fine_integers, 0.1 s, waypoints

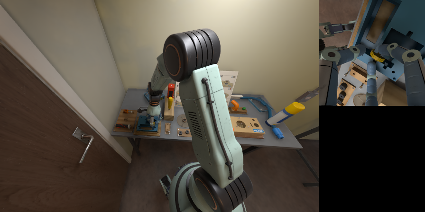R 381 53 58, -27 22 -94, 76 -55 -35, 28, tips 0 -21 146, 18 11 146, -22 12 145. Base. Camera 40 176 690, 56 -28 -78, -45 -89 0
38071,5309,5764,-25026,-12688,2057,2832,0,-2085,14606,1826,1066,14573,-2153,1168,14509,0,0,0

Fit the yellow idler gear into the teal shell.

38061,5293,5627,-25136,-12626,2212,3860,0,-2239,14625,2126,1166,14673,-3021,1842,14703,-12,10,1
